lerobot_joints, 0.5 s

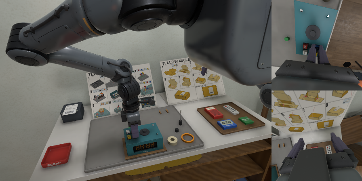R joints 8 -1 4 110 -3 -93 -1, 537 -260 214, 42 0 -91, 0 -100 0, 94. L joints 70 61 -114 127 -60 -31 -121, 262 270 104, 0 0 -100, -100 1 0, 13. Torso joints 680. Base. Camera -278 320 557, 90 -12 -42, -18 -98 -10
{"right_j1.pos": 7.8, "right_j2.pos": -1.4, "right_j3.pos": 3.7, "right_j4.pos": 110.4, "right_j5.pos": -2.8, "right_j6.pos": -93.1, "right_j7.pos": -1.1, "right_grip.pos": 100, "left_j1.pos": 69.7, "left_j2.pos": 60.7, "left_j3.pos": -113.6, "left_j4.pos": 126.8, "left_j5.pos": -60.2, "left_j6.pos": -31.5, "left_j7.pos": -121.3, "left_grip.pos": 14, "t1.pos": 679.6, "forward.pos": 0.0, "left.pos": 0.0, "turn_left.pos": 0.0}

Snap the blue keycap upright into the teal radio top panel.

{"right_j1.pos": 7.8, "right_j2.pos": -1.4, "right_j3.pos": 3.8, "right_j4.pos": 110.5, "right_j5.pos": -2.8, "right_j6.pos": -93.2, "right_j7.pos": -1.2, "right_grip.pos": 100, "left_j1.pos": 68.5, "left_j2.pos": 59.8, "left_j3.pos": -113.9, "left_j4.pos": 125.3, "left_j5.pos": -58.8, "left_j6.pos": -32.3, "left_j7.pos": -122.3, "left_grip.pos": 0, "t1.pos": 679.4, "forward.pos": 0.0, "left.pos": -0.1, "turn_left.pos": 0.0}
